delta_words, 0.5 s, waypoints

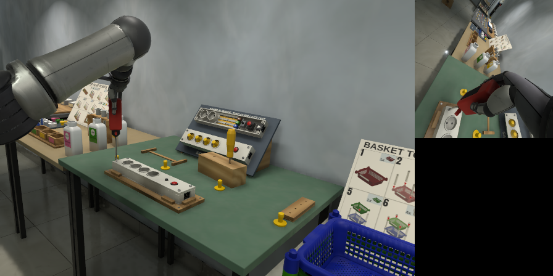R -317 193 1037, -5 100 1, -38 -3 93, 37, tips 12 18 105, 17 69 106, 2 66 106, -12 66 102. Base. Camera 433, 1 26 97, 100 -5 0

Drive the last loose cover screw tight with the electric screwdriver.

R down 9 near 2 tipaway 0 close 15t499524493i500498500m501482495r501496499 B500500500
